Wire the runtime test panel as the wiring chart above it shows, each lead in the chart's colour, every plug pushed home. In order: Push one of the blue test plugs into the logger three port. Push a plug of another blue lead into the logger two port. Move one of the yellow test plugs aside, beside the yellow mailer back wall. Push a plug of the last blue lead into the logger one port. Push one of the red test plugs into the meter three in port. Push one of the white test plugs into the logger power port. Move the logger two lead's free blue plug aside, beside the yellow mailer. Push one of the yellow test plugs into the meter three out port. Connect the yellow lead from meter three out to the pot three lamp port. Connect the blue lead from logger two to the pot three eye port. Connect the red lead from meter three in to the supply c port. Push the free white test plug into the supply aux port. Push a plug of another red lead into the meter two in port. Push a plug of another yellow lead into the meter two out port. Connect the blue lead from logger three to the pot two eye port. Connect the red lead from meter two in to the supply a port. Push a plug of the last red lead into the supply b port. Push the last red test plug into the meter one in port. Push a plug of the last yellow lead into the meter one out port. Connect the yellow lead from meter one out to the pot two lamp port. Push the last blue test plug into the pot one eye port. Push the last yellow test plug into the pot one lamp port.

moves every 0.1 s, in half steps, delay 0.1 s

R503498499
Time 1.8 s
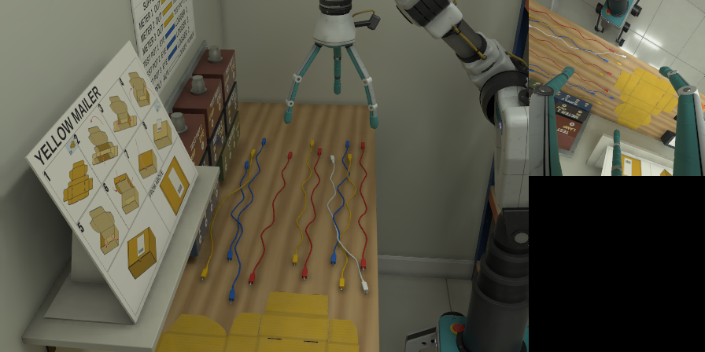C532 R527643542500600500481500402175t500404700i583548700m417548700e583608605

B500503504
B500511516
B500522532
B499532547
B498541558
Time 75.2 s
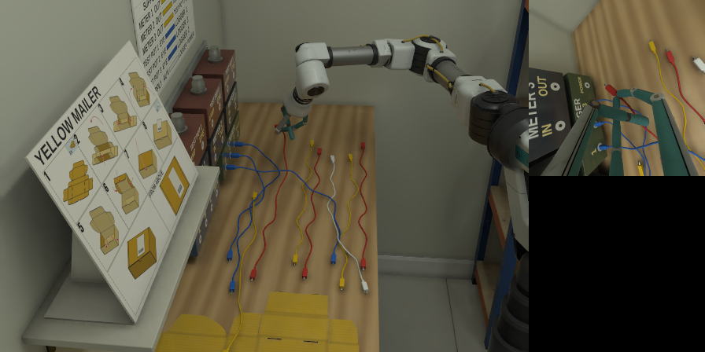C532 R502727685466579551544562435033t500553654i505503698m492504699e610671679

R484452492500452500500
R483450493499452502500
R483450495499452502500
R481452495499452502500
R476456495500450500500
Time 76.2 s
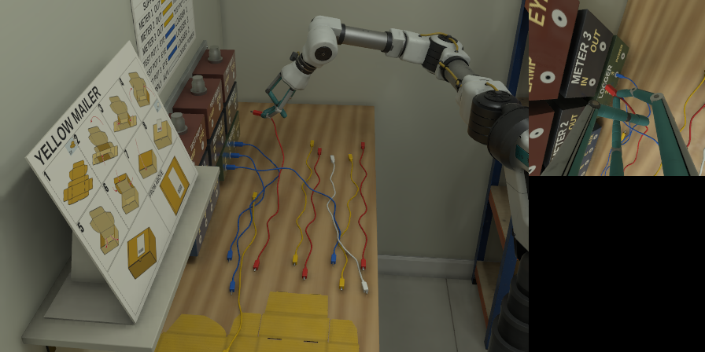C532 R488714682441579519575562476033t500553654i505503698m492504699e618672680

R456514509499464502500
R467510507501476503500
R481506503
R494500500
R499498497
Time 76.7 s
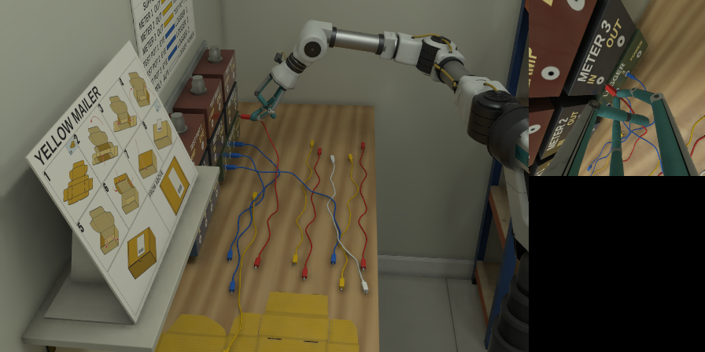C532 R481716683439578509578562489033t500553654i505503698m492504699e615672680

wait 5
R503496497
hold
hold
R488502497499498497500
R475508497
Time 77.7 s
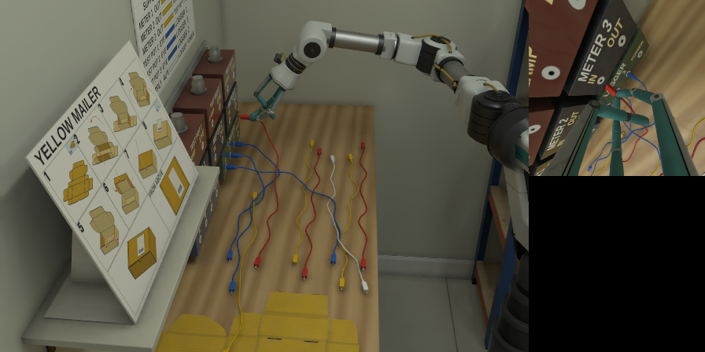C532 R481716683439578509578562489033t500553654i505503698m492504699e614672680

R470512495
R475512497
R482508497
R486504499
R486496499
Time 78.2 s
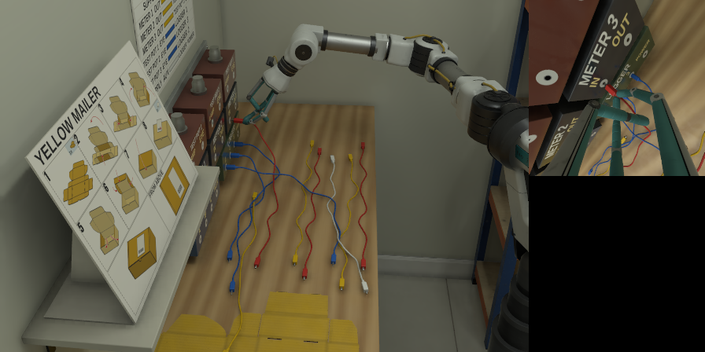C532 R475719683440579508579561490033t500553654i505504698m492504699e609672679

R487486501
R491484501
hold
R496492499
hold
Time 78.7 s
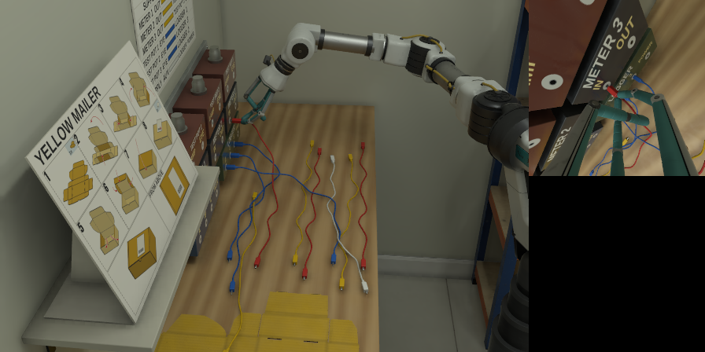C532 R474718683440579508579561489035t500553654i504506698m491508699e607672678

hold
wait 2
R493492497
R486488499
R477484499
R470484499
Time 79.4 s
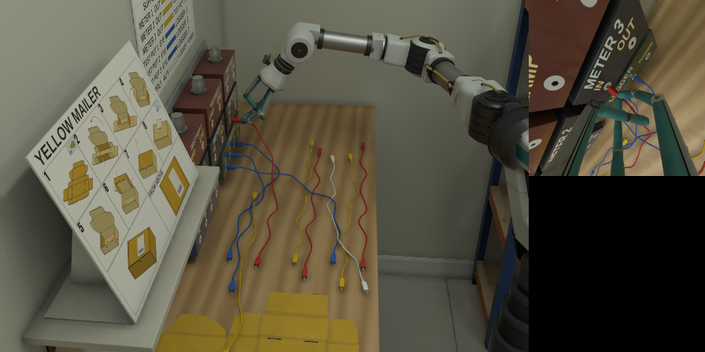C532 R473717684440580508579561489037t500553654i504507698m491509700e605672678

R468484498i485491493m515492494
R468486498i484487493
Ri484485493m514488495
R484496498i485487494m515489495
R502506494i485485493m515488494
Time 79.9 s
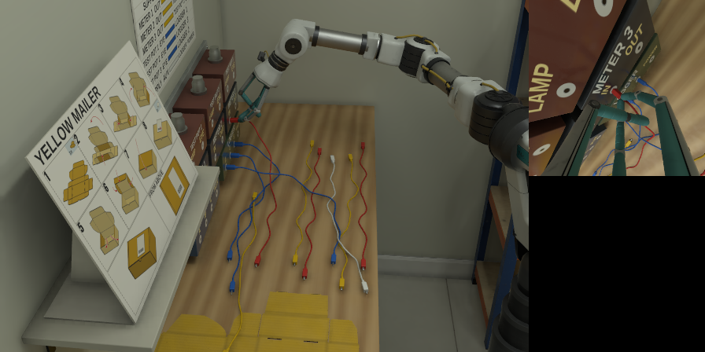C532 R470715684441580508580560489044t500553654i504514699m491515700e601672677

R518516492
R522516494
hold
Ri484495494m513498496
Ri485497494m513501496
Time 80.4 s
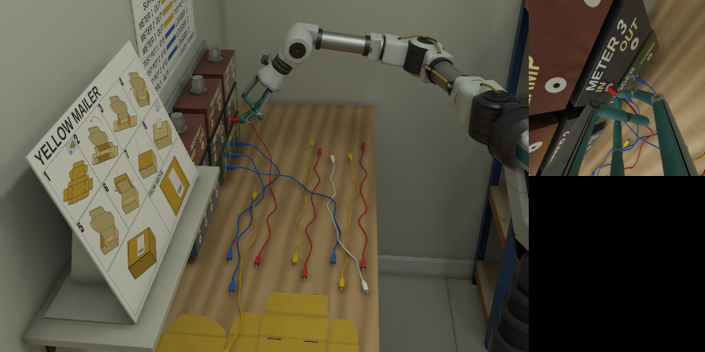C532 R472718683439579508578561489033t500553654i504504698m492505699e606672678

hold
Rm512501496
Ri507504500m500499500
Ri510506500
Ri509506499
Ri505503500m500501500
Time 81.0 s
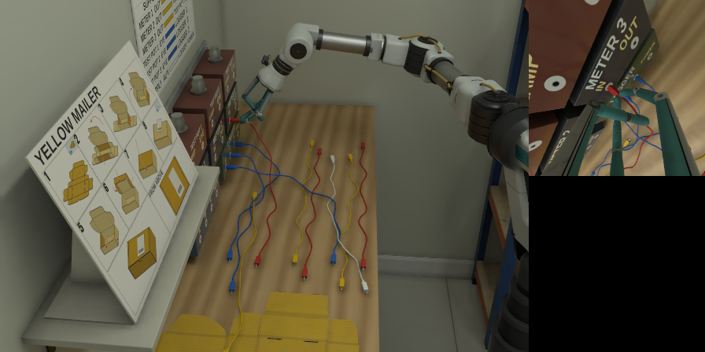C532 R472718683439579508578561490039t500553654i512509698m492505699e606672678

Ri498499500m501501500
Ri496497501m502502500
Ri495497501
Rm503502500
Rm503501499
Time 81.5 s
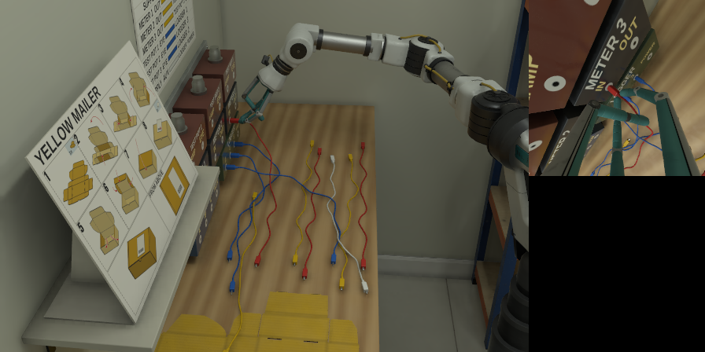C532 R472718683439579508578561490036t500553654i508507698m492506699e606672678

hold
Rm503500499
Rm503500499
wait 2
Rm502500499
hold
R502496501
Rm501500501
hold
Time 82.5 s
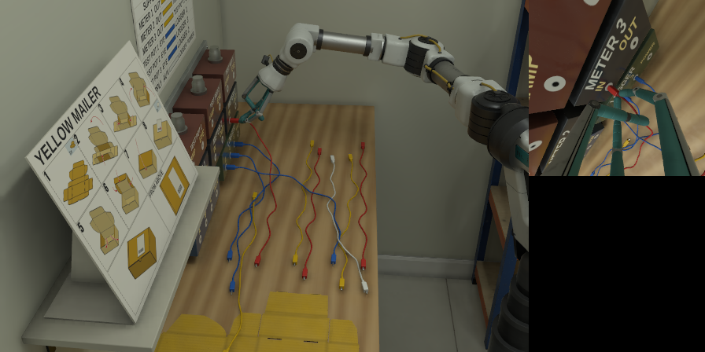C532 R472718683439579508578561490036t500553654i508507698m493505698e606672678

hold
hold
R512478496m503499499
R528458494500498500500
R555434485500488500500m503499498
R577426472500478500500i500499500m499500500e558506510
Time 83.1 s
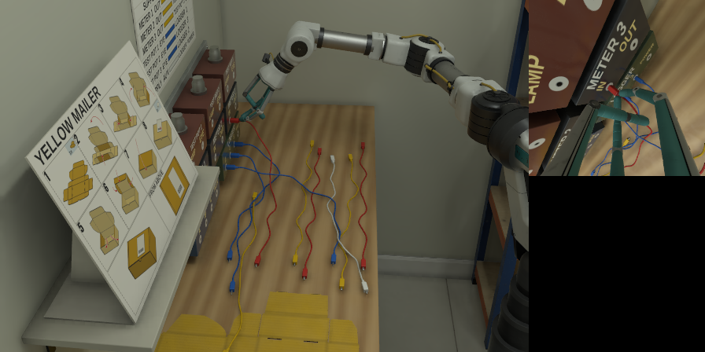C532 R475714683439579508578561490035t500553654i508507698m495505699e609671679

R590444445500466500500i501499501m497501501e569512510
R590474417500460500500m496501502e576516508
R584506395500458500500e569516505
R577524386498456499500
R572532382498456499500m499500500
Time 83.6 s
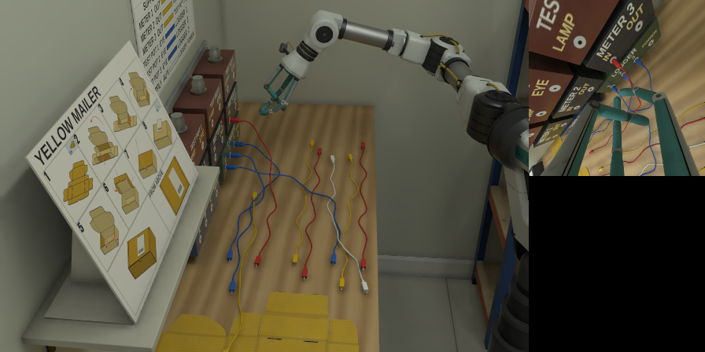C532 R492707668439579493578562510037t500553654i509506699m491505700e624674680

R568536381498456499500
R568538381498456499500
R567538382498456499500e533514498
R567538382498456499500e531516497
R566536382498456499500e522516498
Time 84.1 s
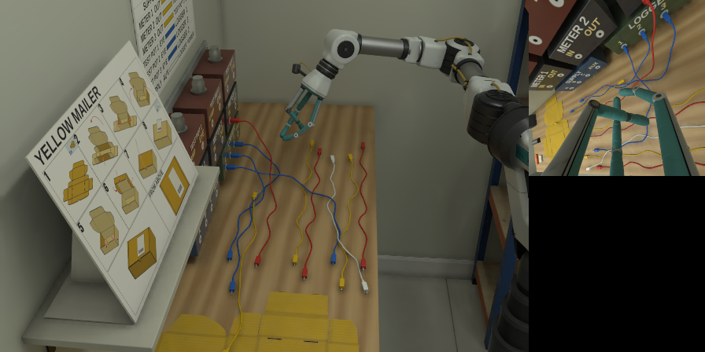C532 R507716642444579475571561534037t500553654i509506699m491505700e633676680

R566538380498456499500e518512498
R566534380498456499500e513508499
R567536382500456500500e504506500
R566538382500456500500e498508499
R564536381500456500500e487506499
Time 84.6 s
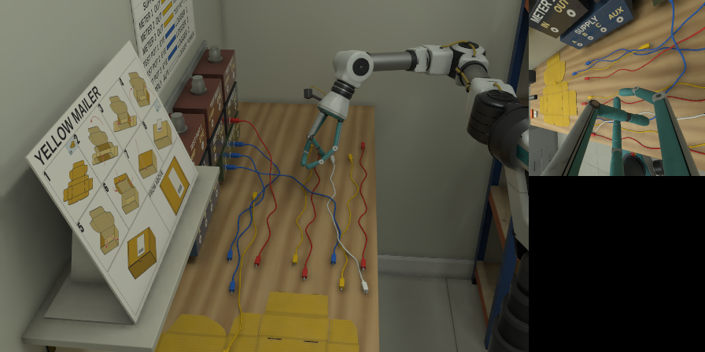C532 R522725614456579457556561556037t500553654i509506699m491505700e635677680

R566538380498456499500e484502502
R564536379498456499500e473500502
R564536381498456499500e463498503
R564536379500456500500e448500501
R564536381500458500500
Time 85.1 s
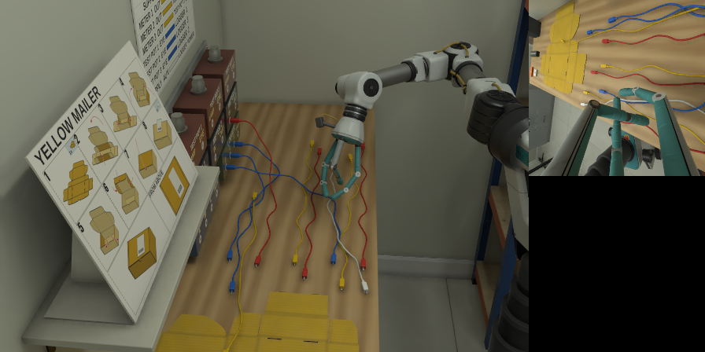C532 R535732591470579446538561569037t500553654i509506699m491505700e628677680

R564536379500458500500
R566536382498458499500
R559534388498462499500
R551530402498470499500
R538518431500480500500
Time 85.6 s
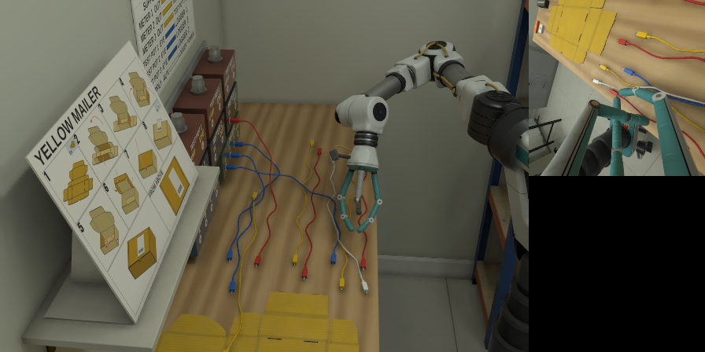C532 R549740566487579440516561577037t500553654i509506699m491505700e610675679

R523508462
R510502485
hold
R503498497
hold
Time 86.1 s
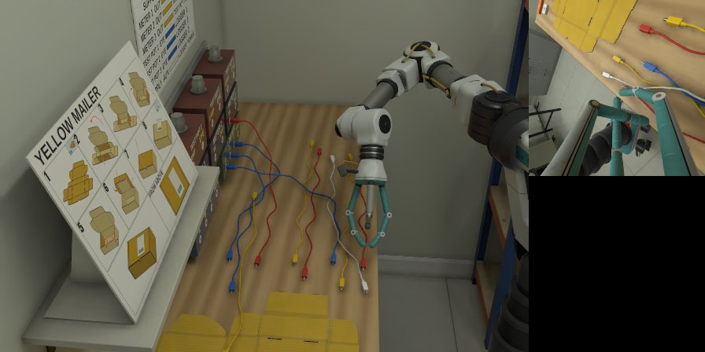C532 R553742559491579439511562578037t500553654i509506699m491505700e605675678

hold
R492516465500488500500
R482534431500474500500
R473552404500464500500
R472554401500464500500e351504435
R483552427500476500500
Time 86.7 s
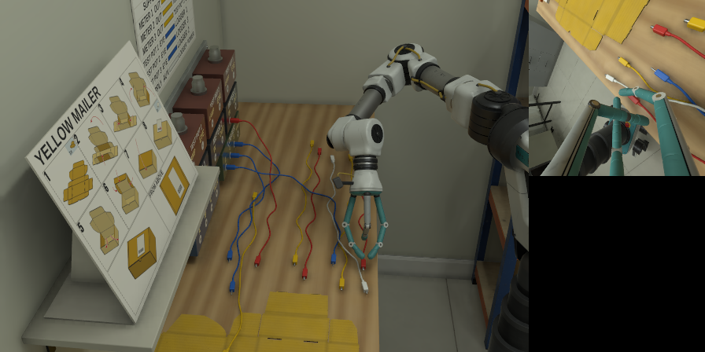C532 R549750546502579438498562579037t500553654i509506699m491505700e584676670

R491546456499488502500
R498534482
R502518494
R503508497
Ri501502502m499503501
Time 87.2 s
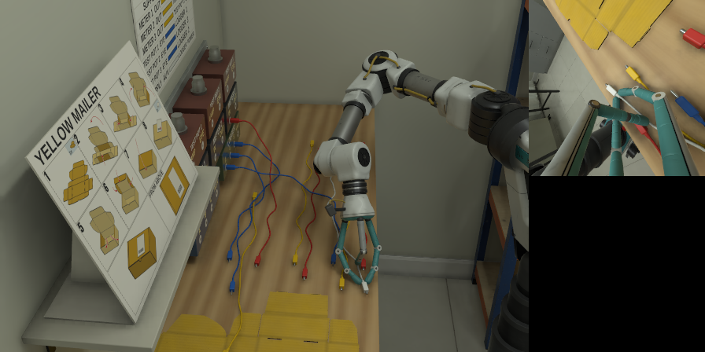C532 R548756541505578438493562578035t500553654i509504699m491503699e576677666

Ri502504503m499506502
Ri503507503m499509502
Ri504510504m498511503
Ri505512504m498513503
Ri482496493m520496492
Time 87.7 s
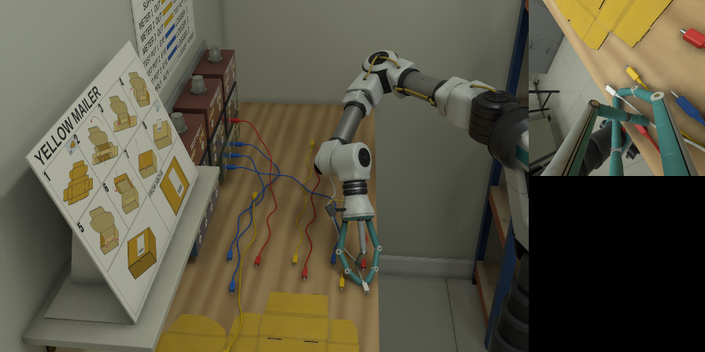C532 R548756541505578438493562578036t500553654i508504700m491505699e575677666

Ri482494492m521495492
Rm519495492
Ri484499495m516499495
Ri484500495
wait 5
R503478499
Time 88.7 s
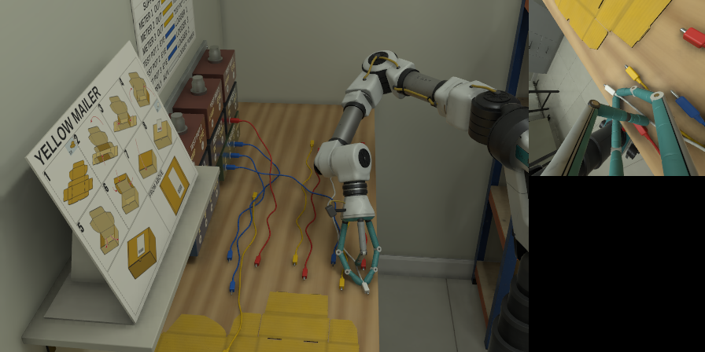C532 R548756541505579438493562578032t500553654i507501698m494502698e575677666

R504454501500502500500
R500422517500510500500
R497406540500522500500
R492414574500532500500
R487436604500538500500
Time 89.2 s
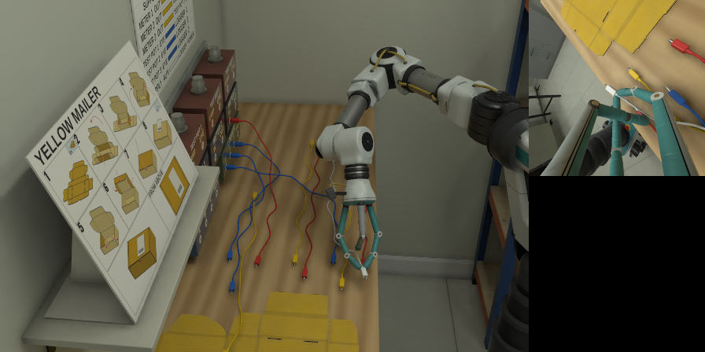C532 R547743547499579438501562579033t500553654i507503699m494503698e585674671

R484458625501540498500
R481472632501540498500e659514545
R480478634500540500500e656520529
R478482633500540500500
R480484634500540500500
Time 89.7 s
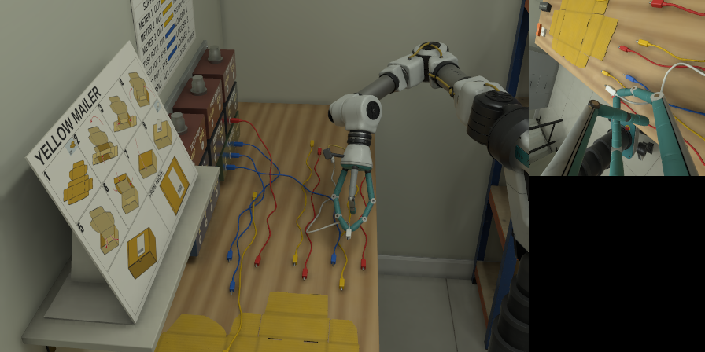C532 R541736574481578441524562575033t500553654i507503699m494503698e618677680

R480488634502540501500e621514498
R478490633502540501500e608516493
R478492633503542499500e596516490
R478492633500542500500
R478496633500542500500
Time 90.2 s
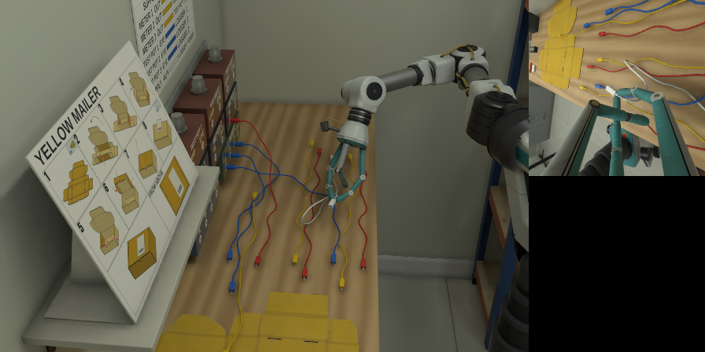C532 R534734607463579450547562563033t500553654i507503699m494503698e641680679

R478498633500540500500e561504487
R478498633502540501500e552504488
R478498633502540501500e545506490
R479498631502542501500e536502490
R477498631500542500500e526500493
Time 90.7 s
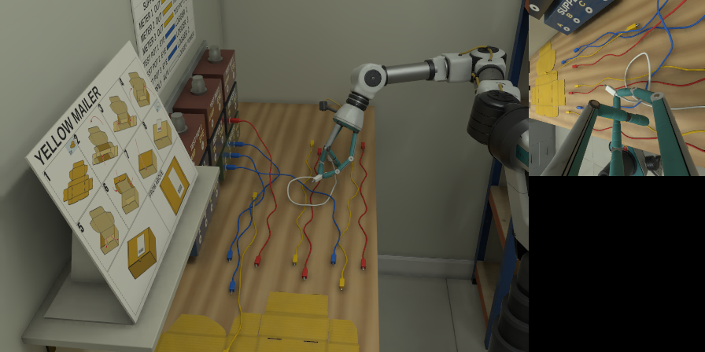C532 R529734633451578461562562548033t500553654i507503699m494503698e652680677

R477500631501542498500e512498496
R476500632502542501500e505498498
R476504632502542501500e500494500
R476506632502542501500e493498502
R477508631502542501500e488494504
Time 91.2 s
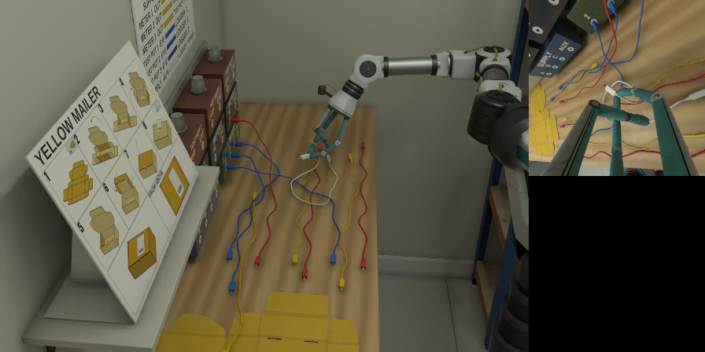C532 R522736665442579479575562525033t500553654i507503699m494503698e654679676

R475510630502542501500e481496505
R473512629502542501500e471494508
R471512628502542501500e464496510
R464512625502542501500e453496512
R444514616502542501500e430492515
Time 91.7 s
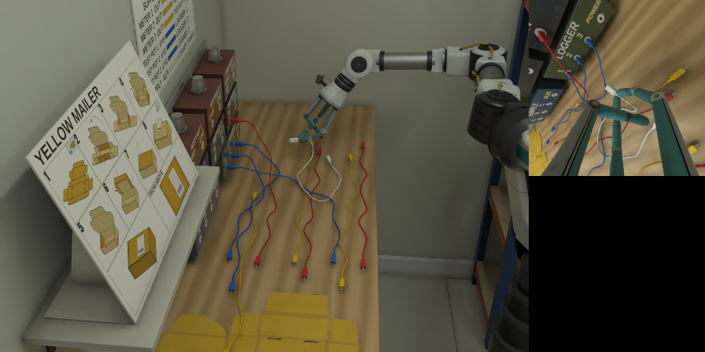C532 R515739694438579497579562502033t500553654i507503699m494503698e649678678

R422516601502540501500e410490516
R398518574503530499500e382490516
R384520549503518499500e365496512
R381516529
R393514516502504501500
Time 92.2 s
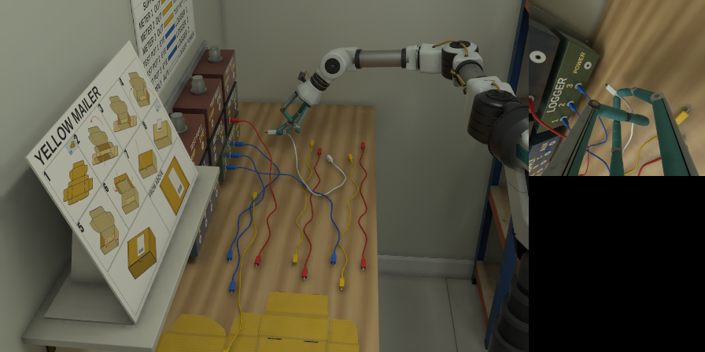C532 R496743708440579507579561489033t500553654i507503699m494503698e627676680

R426506508
R460500504
hold
R499496497
hold
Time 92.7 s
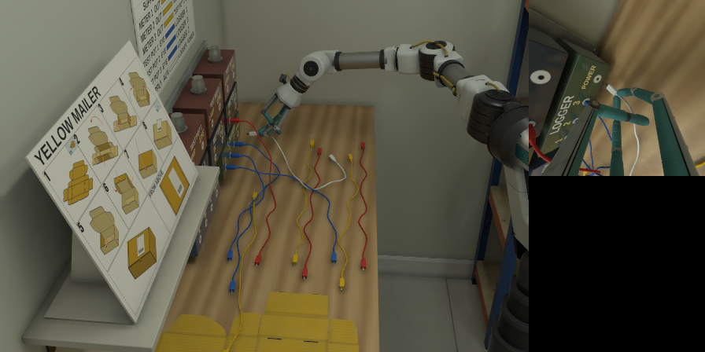C532 R485745710439579508578561489033t500553654i507503699m494503698e616676680

hold
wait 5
R504494495
hold
hold
hold
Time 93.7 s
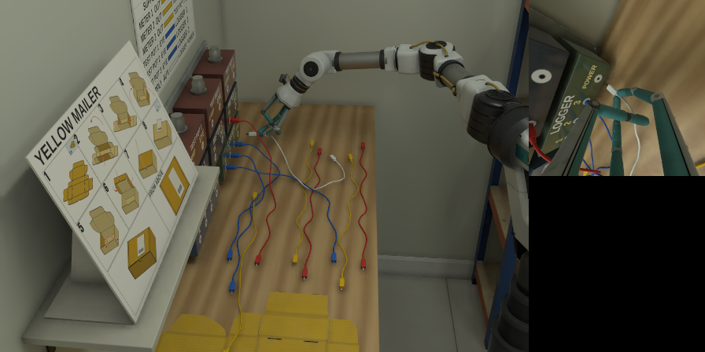C532 R485744710439579508578561489033t500553654i507503699m494503698e616676680

R486492499
R468488500
R462492498502500501500
R469498497
R480504496
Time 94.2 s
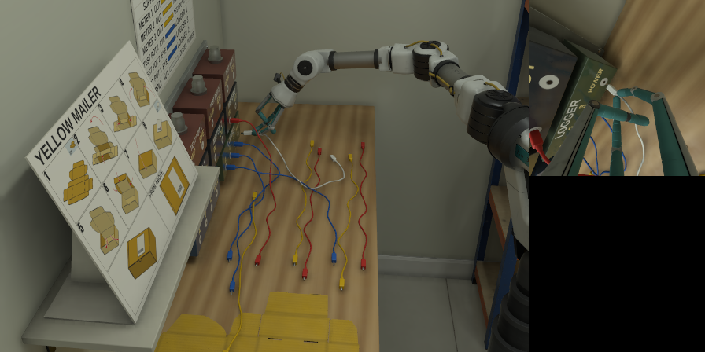C532 R480744710439579508578561489033t500553654i507503699m494503698e611675679

R484502496
R486498499
R487492499
hold
hold
